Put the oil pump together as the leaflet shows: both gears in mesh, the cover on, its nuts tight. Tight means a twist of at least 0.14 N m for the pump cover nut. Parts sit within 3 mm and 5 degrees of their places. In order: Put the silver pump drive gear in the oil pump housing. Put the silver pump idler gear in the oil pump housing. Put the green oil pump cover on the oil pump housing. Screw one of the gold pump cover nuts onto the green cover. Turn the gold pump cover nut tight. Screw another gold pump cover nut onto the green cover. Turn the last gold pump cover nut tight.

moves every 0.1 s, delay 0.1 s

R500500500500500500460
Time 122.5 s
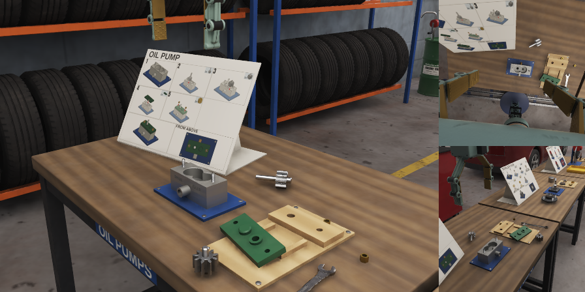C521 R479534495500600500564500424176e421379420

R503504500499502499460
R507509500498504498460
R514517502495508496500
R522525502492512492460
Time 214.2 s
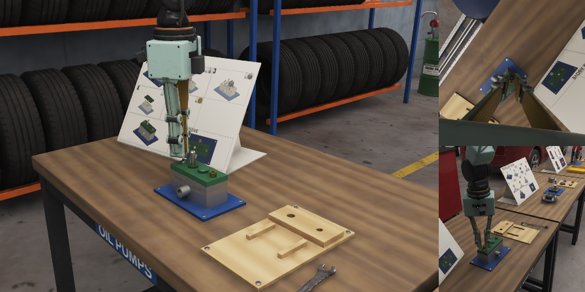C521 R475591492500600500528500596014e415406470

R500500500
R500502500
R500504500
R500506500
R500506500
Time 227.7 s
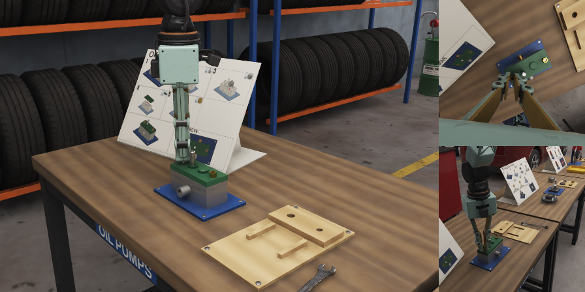C521 R477593491500600500498500400012e417409470

R501500500500541500500
R500500500500541499500
R500500500500541499500
R500500500500540499500
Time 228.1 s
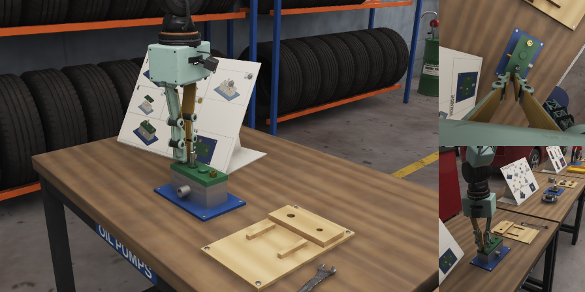C521 R477593491500600500441499419012e417409470

R500500500500538500500
R500500500500532500500
R500500500500523500500
R500500500500513500510
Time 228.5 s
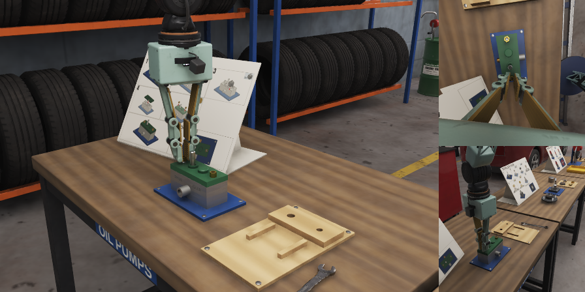C521 R477593491500600499406500466012e417409470

R500500500500505500506
hold
hold
hold
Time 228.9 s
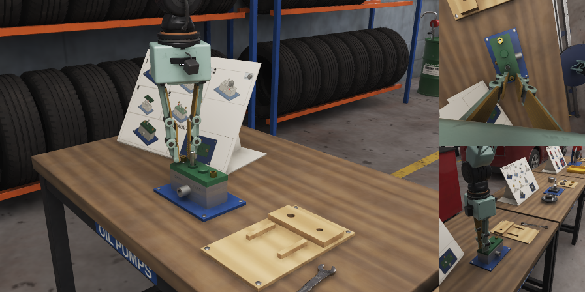C521 R477593491500600499403500474019e417409470

hold
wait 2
R500497500500494500500
R500494500500486500500
R500493500500474500500
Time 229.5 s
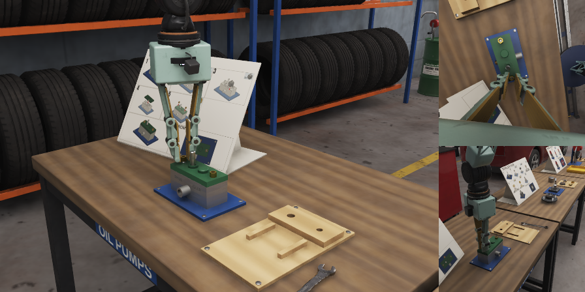C521 R477592491500600499404500471018e417408470

R500496500500464500500
R500498500500459500500
R500499500500458500500
R501500500500458501500
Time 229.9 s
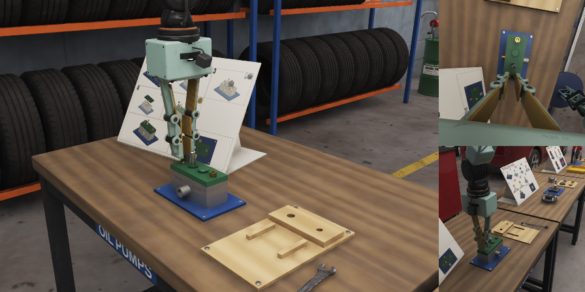C521 R477590491500600500429500430018e416407470

R501500500500458501500
R500500500500459500500
R499500500500459500500
R500500500500458500500
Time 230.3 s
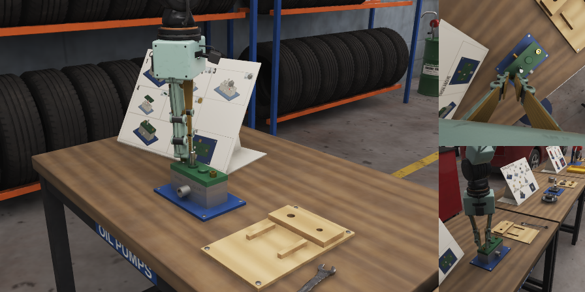C521 R477590491500600500484500401018e416407470

R500500500500458500500
R500500500500459500500
R500500500500459500500
R500500500500458500500
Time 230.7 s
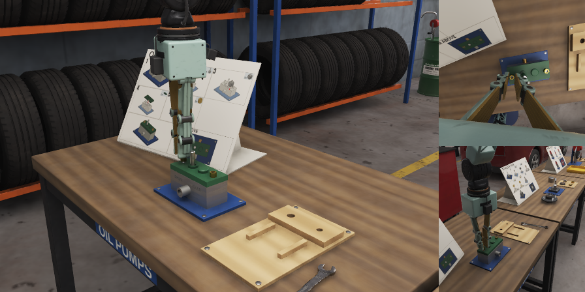C521 R477590491500600500544500410018e416407470

R500500500500458500500
R500500500500459500500
R500500500500458500500
R500500500500458500500
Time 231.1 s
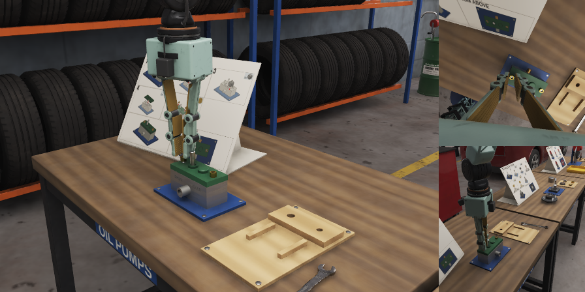C521 R477590491500600500592500460018e416407470

R500500500500458500500
R500500500500459500500
R500500500500459500500
R500500500500458500500
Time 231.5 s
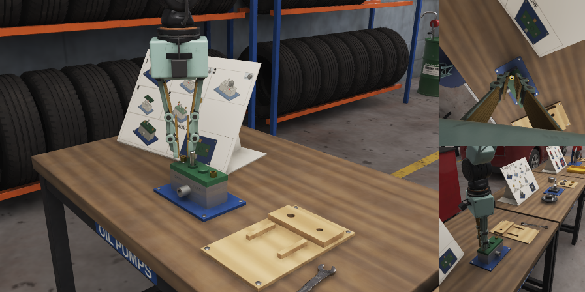C521 R477590491500600500599500514018e416407470

R500500500500458500500
R500500500500458500500
R500501500500459500500
R500501500500459500500
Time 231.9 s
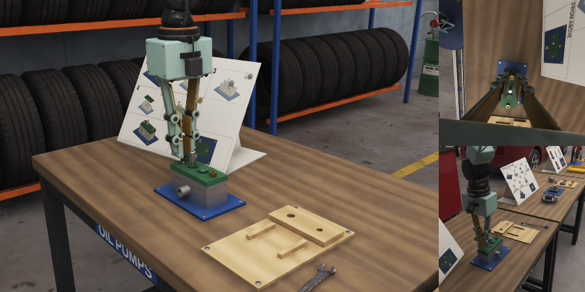C521 R477590491500600500566500575018e416407470

R500503500500467500500
R500506500500477500500
R500506500500487500500
R500504500500494500482
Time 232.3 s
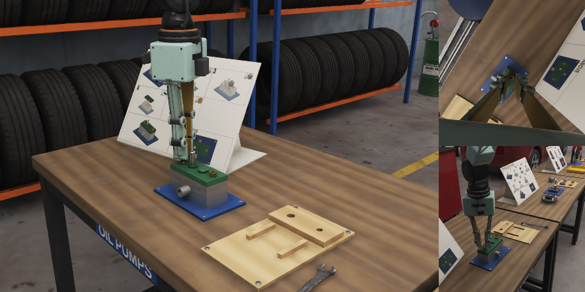C521 R477592491500600500529500596018e417408470

R500502500
hold
hold
hold
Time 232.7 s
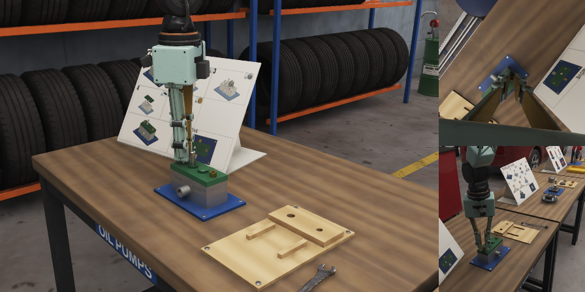C521 R477593491500600500526500597013e417409470

hold
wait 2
R500500500500516500500
R500500500500532500500
R500500500500539500500
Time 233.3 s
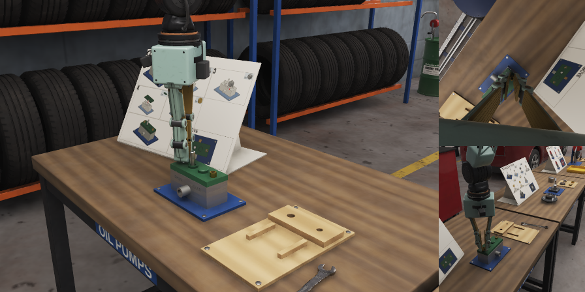C521 R477593491500600500541500591012e417409470

R500500500500540500500
R500500500500541500500
R500500500500541500500
R500500500500541500500
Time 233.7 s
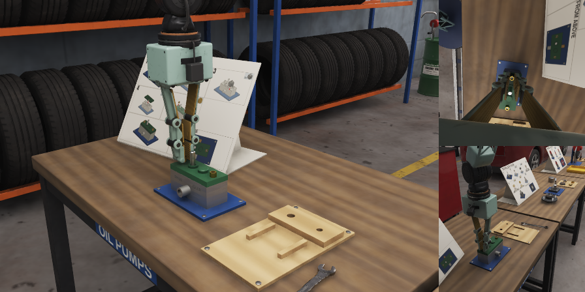C521 R477593491500600500585500552012e417409470

R500500500500541500500
R500500500500541500500
R500500500500541500500
R500500500500541500500
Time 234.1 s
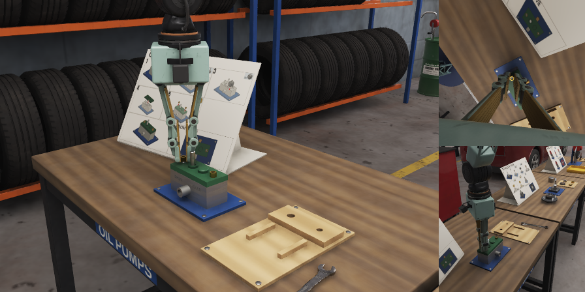C521 R477593491500600500600500501012e417409470

R500500500500541500500
R500500500500541500500
R500500500500541500500
R500500500500541500500
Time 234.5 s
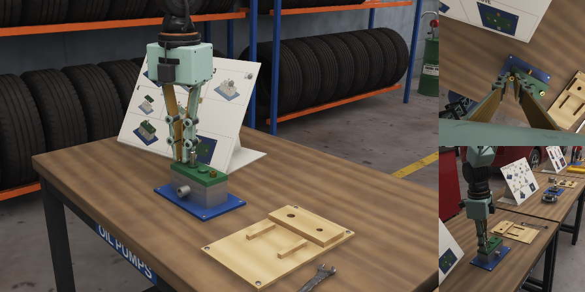C521 R477593491500600500582500443012e417409470

R500500500499541500500
R500500500500541500500
R500500500500541500500
R500500500500541500500
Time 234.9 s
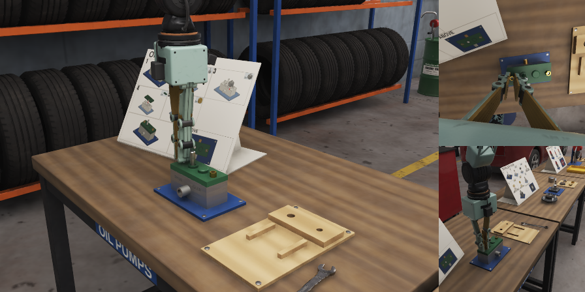C521 R477593491500600500534500406012e417409470

R500500500500541500500
R500500500500541499500
R500500500500541500500
R500500500500541500500
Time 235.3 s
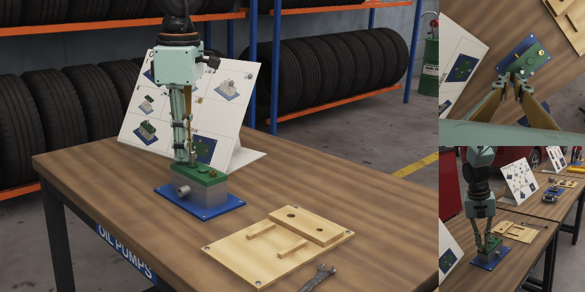C521 R477593491500600500474500403012e417409470

R500500500500541500500
R500500500500541500500
R500500500500541500500
R500500500501541500500
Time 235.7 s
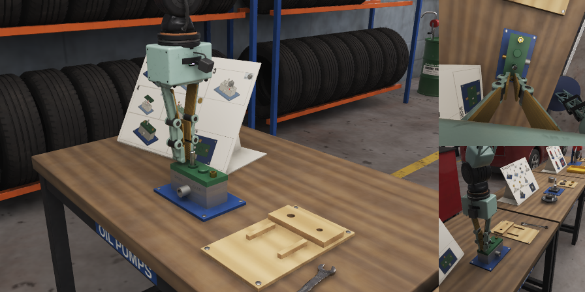C521 R477593491500600499423499436012e417409471

R500500500500540499500
R500500500500538500500
R500500500500529500500
R500500500500519500510
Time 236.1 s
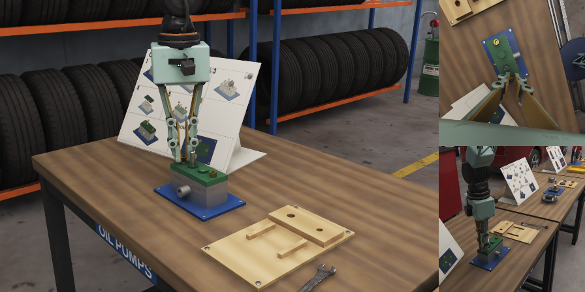C521 R477593491500600499401500490012e417409470

R500500500500510500506
hold
hold
hold
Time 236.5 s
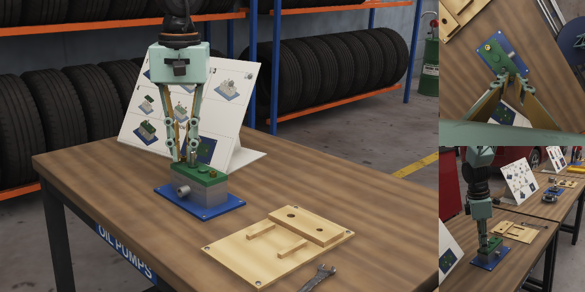C521 R477593491500600500400500508018e418409470

hold
R500496500500494500500
R500493500500486500500
R500492500500474500500
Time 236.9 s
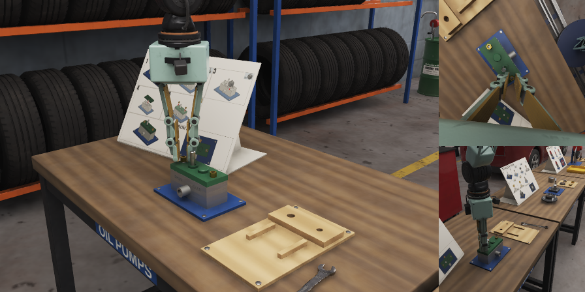C521 R477592491500600500400500499018e417408470

R500496500500464500500
R500498500500459500500
R500499500500458500500
R500500500500458500500
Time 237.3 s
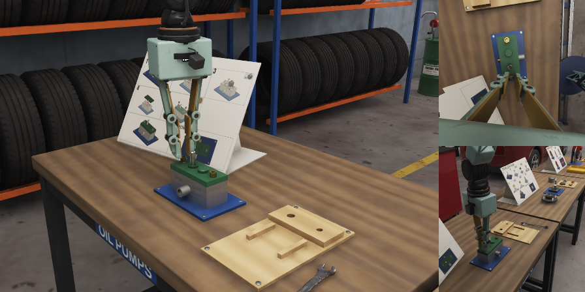C521 R477590491500600500413500451018e416407470

R500500500500458500500
R500500500500459500500
R500500500500458500500
R500500500500458500500
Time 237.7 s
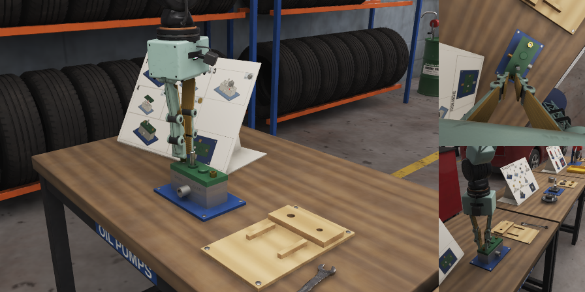C521 R477590491500600500458500409018e416407470

R500500500500459500500
R501500500500459500500
R501500500500459500500
R500500500500458500500
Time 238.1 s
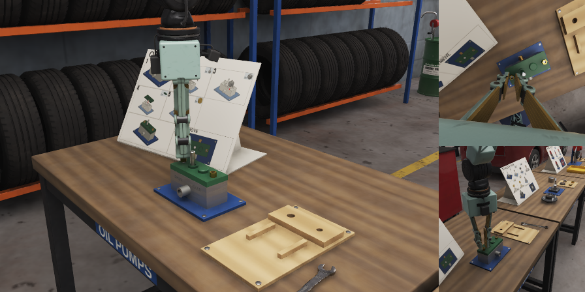C521 R477590491500600500526500403018e416407469

R499500500499458500500
R500500500499458500500
R500500500500458500500
R500500500500459500500
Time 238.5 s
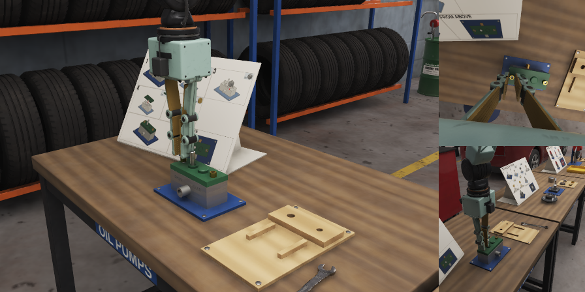C521 R477590491500600500578500437018e416407470

R500500500500459500500
R500500500500458500500
R500500500500458500500
R500500500500458500500
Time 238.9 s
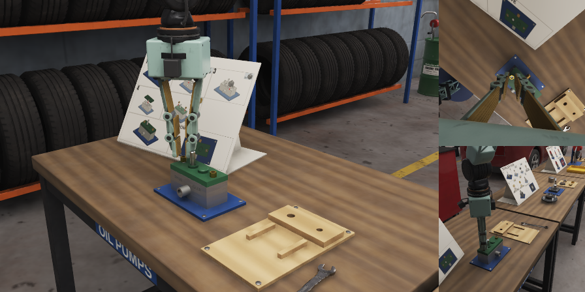C521 R477590491500600500599500487018e416407470

R500500500500459500500
R500500500500459500500
R500501500500458500500
R500501500500459500500
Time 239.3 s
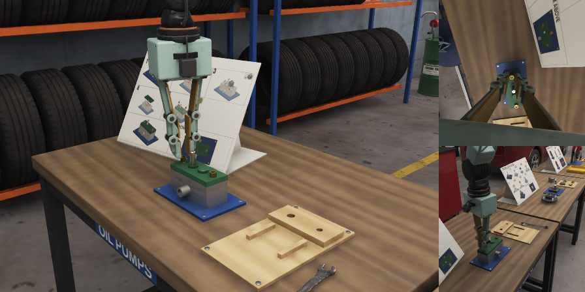C521 R477590491500600500584500554018e416407470

R500503500500467500500
R500506500500477500500
R500507500500487500500
R500505500500494500482
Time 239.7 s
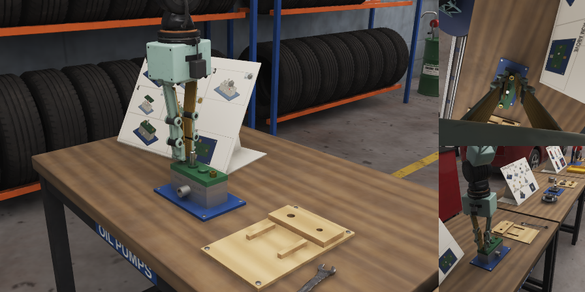C521 R477593491500600500558500581018e417408470

R500502500
hold
hold
hold
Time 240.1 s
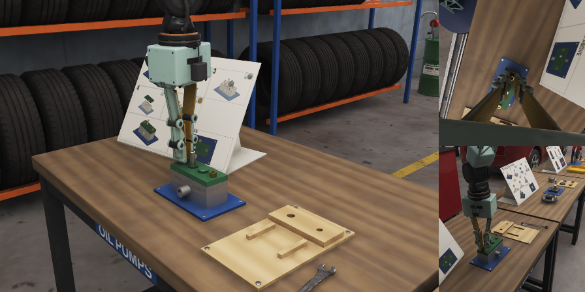C521 R477593491500600500557500582012e418409470

hold
hold
hold
R500500500500515500500
R500500500500532500500
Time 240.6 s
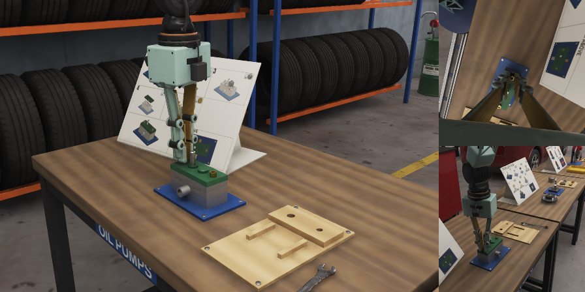C521 R477593491500600500559500581012e417409470

R500500500500539500500
R500500500500540500500
R500500500500541500500
R500500500500541500500
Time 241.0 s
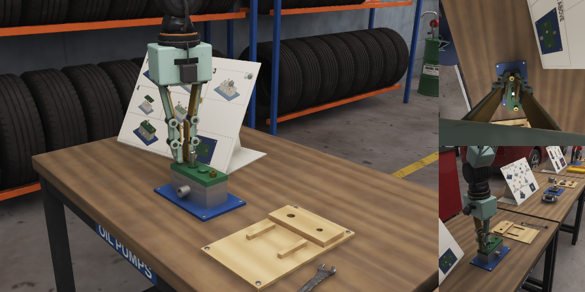C521 R477593491500600500596500527012e417409470

R500500500500540500500
R500500500500541500500
R500500500500541500500
R500500500500541500500
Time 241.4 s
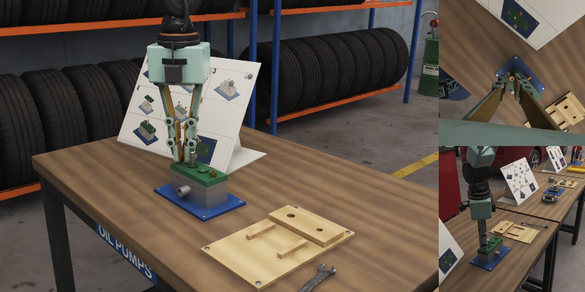C521 R477593491500600500597500474012e417409470

R500500500500540500500
R500500500500540500500
R500500500500541500500
R500500500500541500500
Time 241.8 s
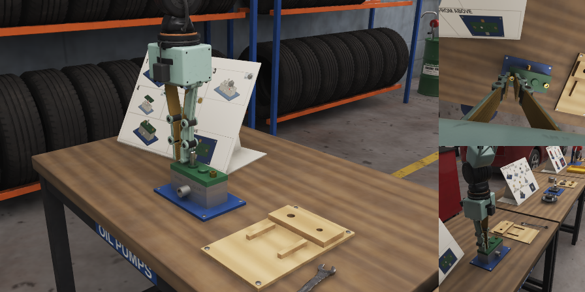C521 R477593491500600500565500424012e417409470

R500500500500541500500
R500500500500541500500
R500500500500541500500
R500500500500540500500
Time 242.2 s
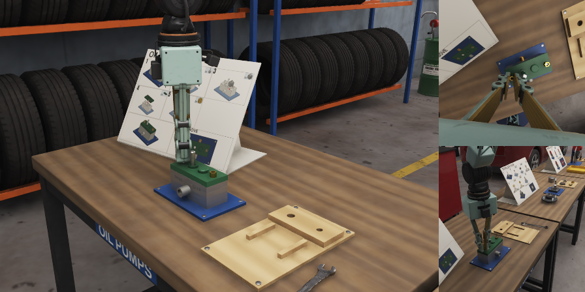C521 R477593491500600500509500400012e417409470

R500500500500540500500
R500500500500541500500
R500500500500541500500
R500500500500541500500
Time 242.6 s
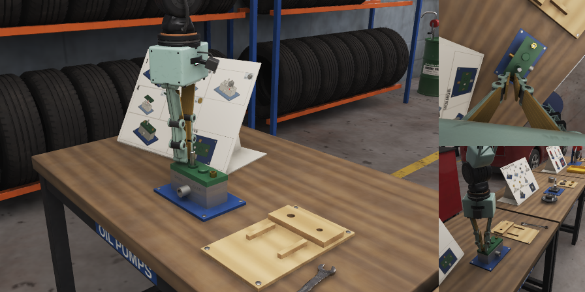C521 R477593491500600500450500413012e418409470

R500500500500541500500
R500500500500541500500
R500500500500540500500
R500500500500539500500
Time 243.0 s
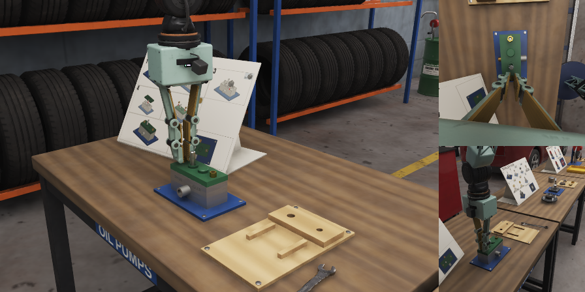C521 R477593491500600500410500457012e418409470

R500500500500532500500
R500500500500521500510
R500500500500511500506
hold
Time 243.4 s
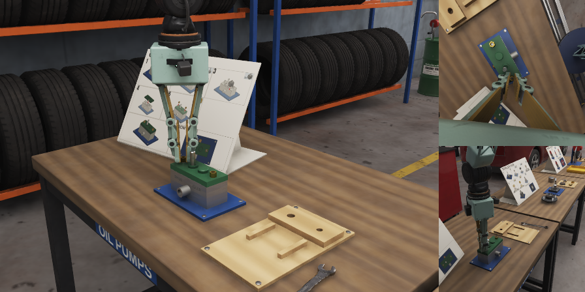C521 R477593491500600500400500498021e418409470

hold
hold
hold
R500496500500494500500
R500492500500486500500
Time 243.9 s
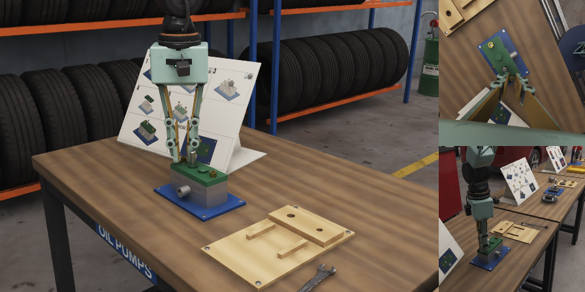C521 R477593491500600500400500498018e418409470

R500492500500474500500
R500495500500464500500
R500498500500459500500
R500499500500458500500
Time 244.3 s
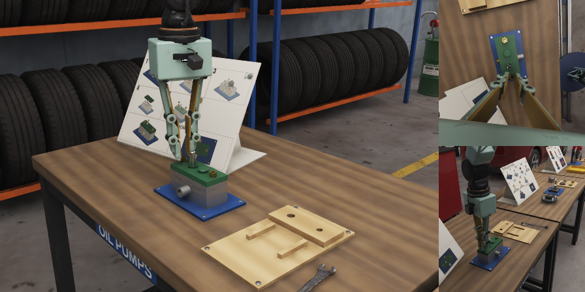C521 R477590491500600500410500456018e416407470

R500500500500458500500
R500501500500459500500
R500500500500458500500
R501500500500458500500
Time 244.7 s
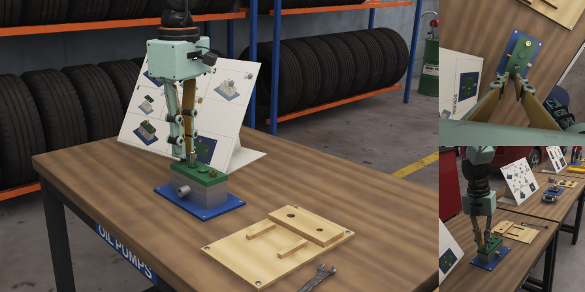C521 R477590491500600500460500408018e416407470

R500500500500458500500
R500500500500459500500
R500500500500459500500
R500500500500458500500
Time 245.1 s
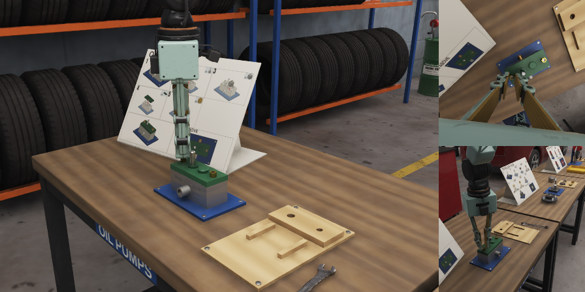C521 R477590491500600500513500401018e416407470

R500500500500458500500
R500500500500459500500
R500500500499459500500
R500500500499458500500
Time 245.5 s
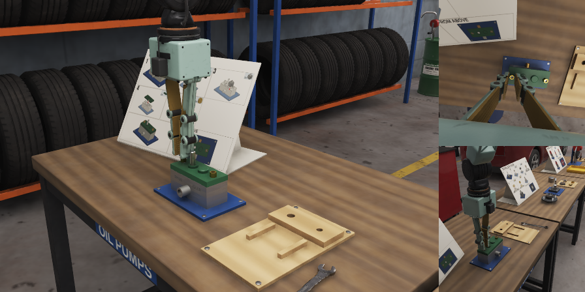C521 R477590491500600500568500427018e416407469

R500500500500458500500
R500500500500458500500
R500500500500458500500
R500500500500458500500
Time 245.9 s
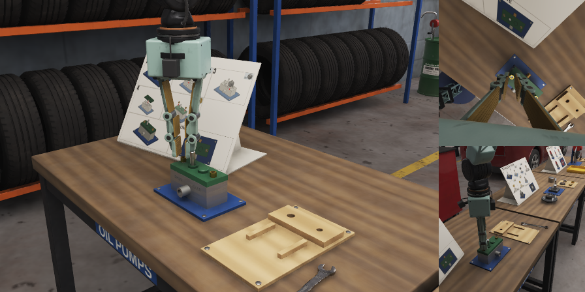C521 R477590491500600500598500481018e416407470

R500500499500459500500
R500500500500459500500
R500500501500458500500
R500500500500458500500
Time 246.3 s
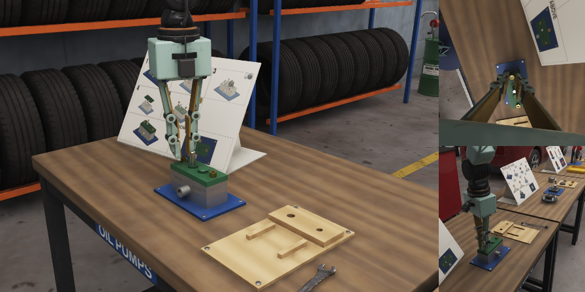C521 R477590491500600500591500542018e416407470

R500501500500459500500
R500504500500467500500
R500506500500477500500
R500507500500487500500
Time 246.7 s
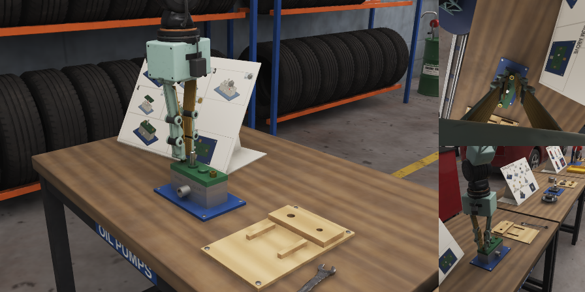C521 R477591491500600500556500583018e416407470

R500505500500494500482
R500503500
hold
hold
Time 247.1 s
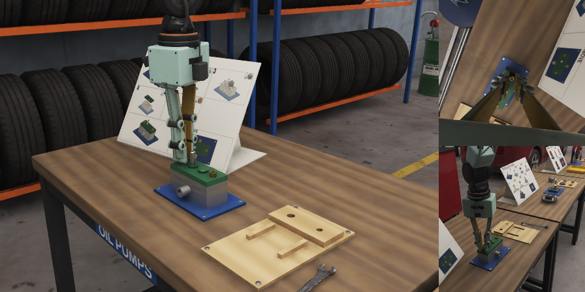C521 R477593491500600500549500587013e417409470

hold
hold
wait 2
R500500500500515500500
R500500500500530500500
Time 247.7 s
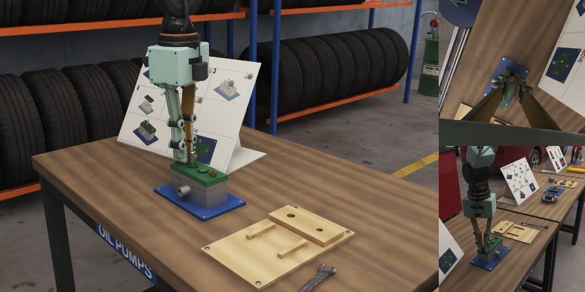C521 R477593491500600500556500583012e418409470

R500500500500538500500
R500500500500540500500
R500500500500542500500
R500500500500542500500
